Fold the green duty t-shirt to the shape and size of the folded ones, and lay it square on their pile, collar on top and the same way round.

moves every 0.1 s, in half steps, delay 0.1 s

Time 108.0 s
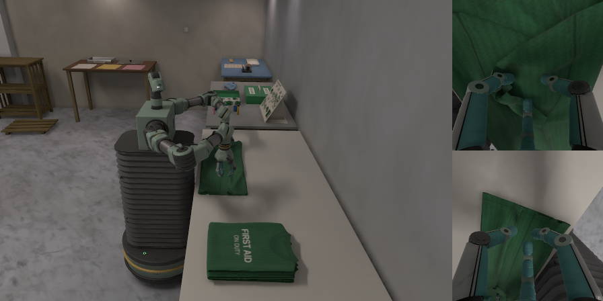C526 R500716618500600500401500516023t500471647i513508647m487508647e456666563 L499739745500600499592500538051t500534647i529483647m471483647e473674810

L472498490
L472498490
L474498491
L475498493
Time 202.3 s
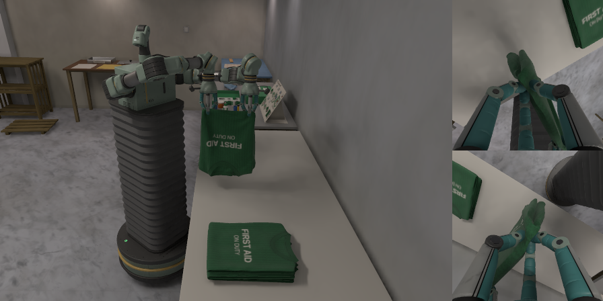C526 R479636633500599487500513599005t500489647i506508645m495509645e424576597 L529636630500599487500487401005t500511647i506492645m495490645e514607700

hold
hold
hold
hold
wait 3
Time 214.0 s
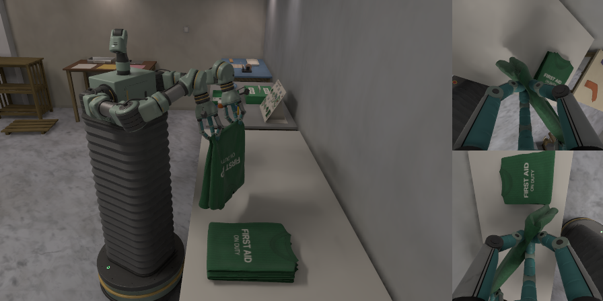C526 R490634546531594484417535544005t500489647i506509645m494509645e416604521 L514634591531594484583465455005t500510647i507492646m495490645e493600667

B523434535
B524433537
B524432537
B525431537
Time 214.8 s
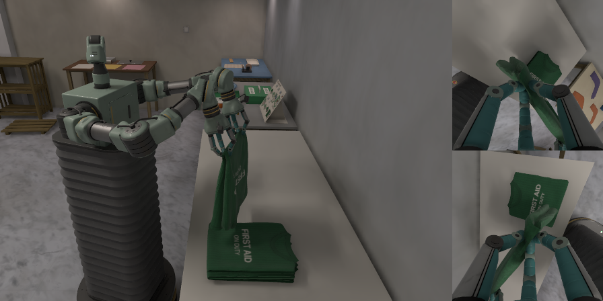C526 R503634513534594491410535525005t500490647i506509645m494509645e436604473 L517635562534594491590465474005t500510647i507492646m495490645e479600632

B523435535
B523436534
B522438533
B521441532
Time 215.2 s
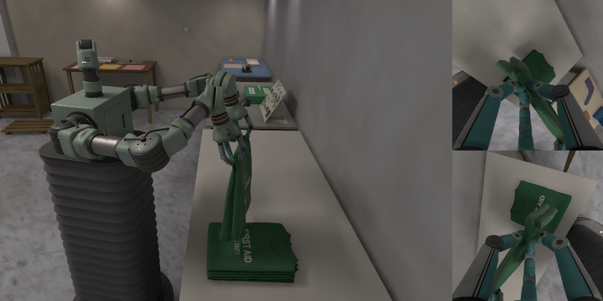C526 R512634498534594495408535516005t500490647i506509645m494509645e449604452 L520634548534594495592465484005t500510647i507492646m495490645e476600614

B520444530
B519447529
B517451527
B515455524
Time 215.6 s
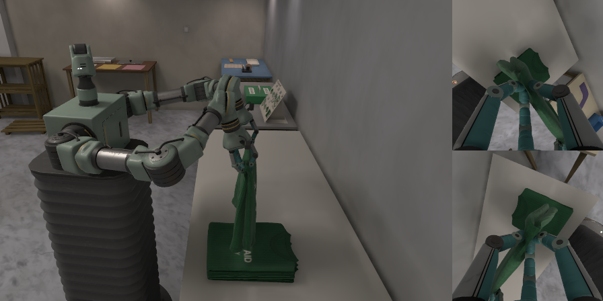C526 R520635487535594498407535508005t500490647i506509645m494509645e462604435 L524635537535594498593465492005t500510647i508492646m495490645e474600600

B514459521
B512464519
B510469517
R496496504 B509473515
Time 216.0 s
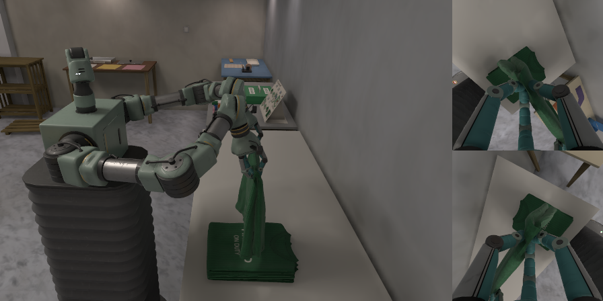C526 R526634480535594500406535503005t500490647i506509645m494509645e471604425 L527634530535594500594465497005t500510647i508492646m495490645e474600590

B508478512
B506484509
B503489506
hold
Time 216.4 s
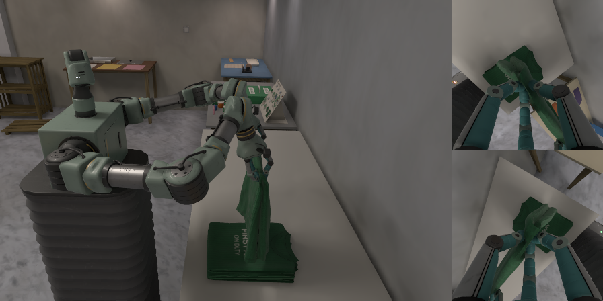C526 R530635476535594501406535500005t500490647i506509645m494509645e476604420 L529635527535594501594465500005t500510646i508492646m495490645e474600585

hold
hold
hold
hold
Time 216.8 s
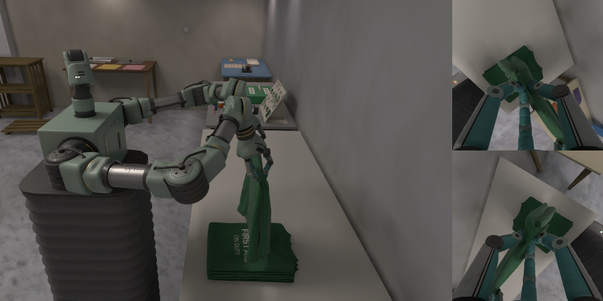C526 R529634477535594501406535500005t500490647i506509645m494509645e476604419 L529634528535594501594465500005t500510646i508492646m495490645e474600585

hold
hold
hold
hold
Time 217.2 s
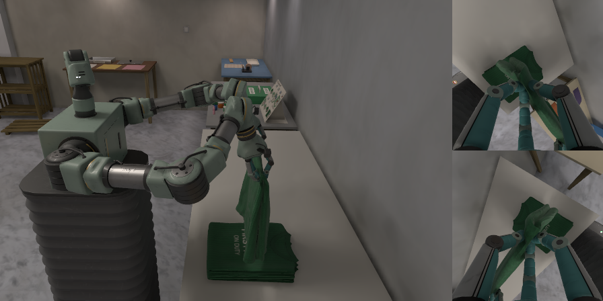C526 R530635477535594501406535500005t500490647i506509645m494509645e476604419 L529635527535594501594465500005t500510646i508492646m495490645e474600585

hold
hold
hold
hold
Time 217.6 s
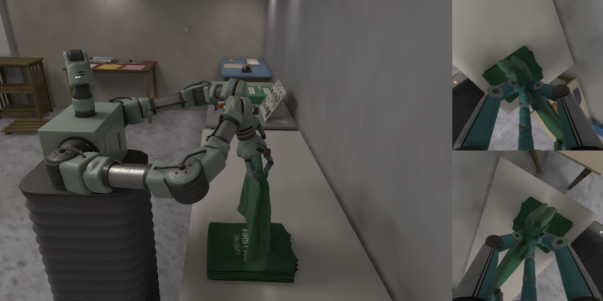C526 R529634477535594501406535500005t500490647i506509645m494509645e476604419 L529634527535594501594465500005t500510646i508492646m495490645e474600585

hold
hold
hold
hold
hold
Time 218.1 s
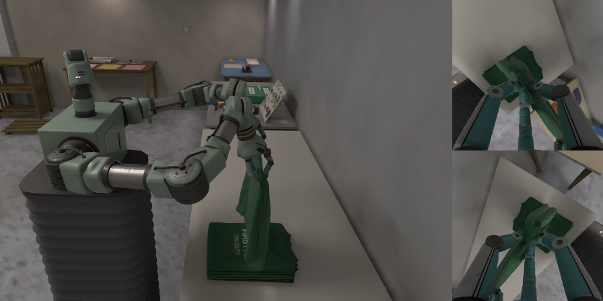C526 R529634477535594501406535500005t500490647i506509645m494509645e476604419 L529634527535594501594465500005t500510646i508492646m495490645e474600585

hold
hold
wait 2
R500496500 L501498501
R506496500500500497500 L506498500500500497500
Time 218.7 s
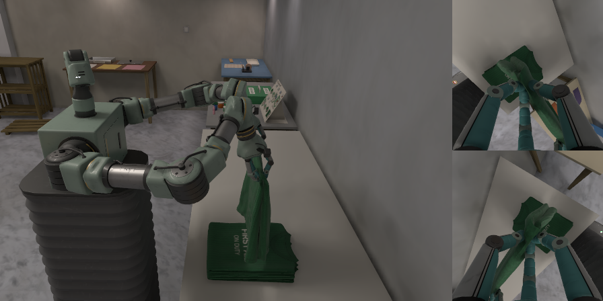C526 R529634477535594501406535500005t500490647i506509645m494509645e476604419 L529634527535594501594465500005t500510646i508492646m495490645e474600585

R514498501499500496500 L514498501
R523498501500500494500 L521496503500500494500
R531498502499500493500 L528496502499498493500
R535498503500498492500 L534496502499498490500
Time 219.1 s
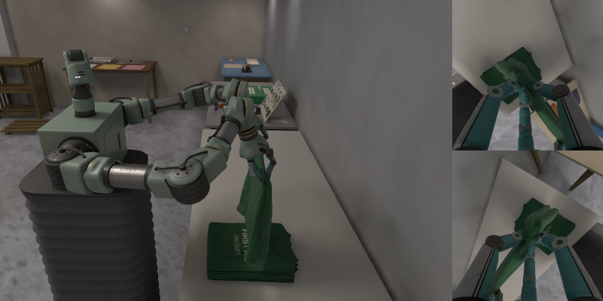C526 R533634477537593501407537500005t500490647i506509645m494509645e476605421 L532635528537593501593463500005t500510646i508492646m495490645e474601584

R538498504499498490500 L537498502499498490500
R540498502499498490500 L538498504501500489500
R538498501501500489500 L538498504501500489500
R538496501501500489500 L537498502499500490500
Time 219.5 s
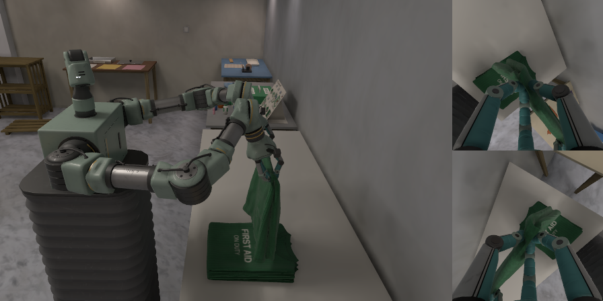C526 R540635478542591501409542499005t500490647i506509645m494509645e477608424 L539635528542591501591458500005t500510647i508492646m495490645e475604582

R538498501499500490500 L537498502499498490500
R538498501499500490500 L537498502499498490500
R537498502499500490500 L537498502499500490500
R537498502501498489500 L537498502499500490500
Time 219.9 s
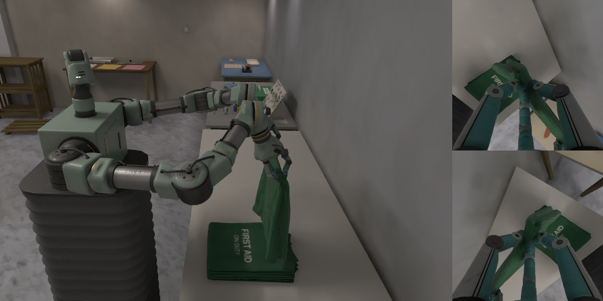C526 R547635478546589501411546499005t500490647i506509645m494509645e478610427 L546635528546589501589454501005t500510647i508492646m495490645e476606579

R537498502501498489500 L537498502501500489500
R538500501499498490500 L535498501501498489500
R537500499499500490500 L537498499501498489500
R535500501499500490500 L535500501499500490500
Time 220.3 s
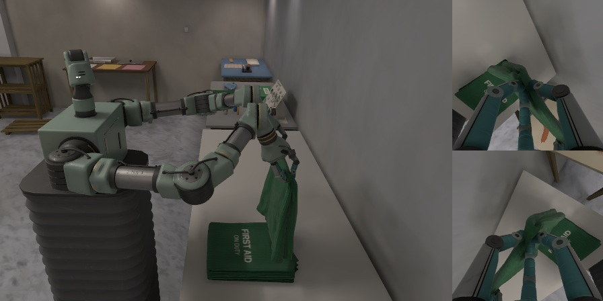C526 R554635478551586501414551498005t500490647i506509645m494509645e479612431 L553635529551586501586449501005t500510647i507492646m496490645e477608577

R535500501501500489500 L535502501499500490500
R535502501499500487500 L535504501499500490500
R535506501499500487500 L535506501501500489500
R534510499501500489500 L535508501501500489500
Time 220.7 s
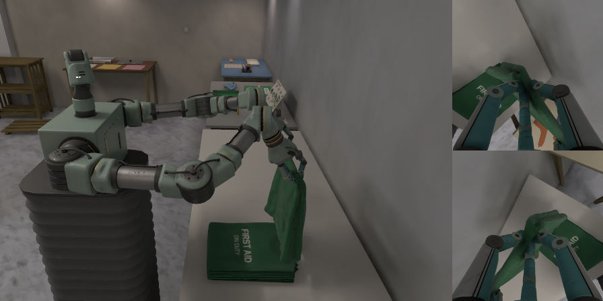C526 R560636479556583501417556498005t500490647i506509645m494509645e479614433 L559636529555583501583445502005t500510647i507492646m496490645e478610574

R534512499499500490500 L533510500501500489500
R534514499499500490500 L533514500501500489500
R533516500501500489500 L533516500501500489500
R533518500501500489500 L533518500499500490500
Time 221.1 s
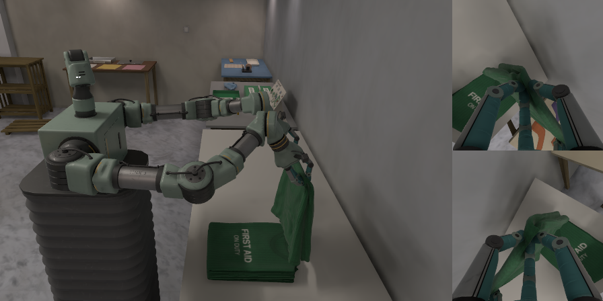C526 R567639479560580501420560498005t500490647i506509645m494509645e480616436 L566639529560580502580440501005t500510647i507492646m496490645e478613572

R533520500501500489500 L533520500499500490500
R531520499499500490500 L533520500499500490500
R528520499499500490500 L530520500501500489500
R524518500499500490500 L525518501
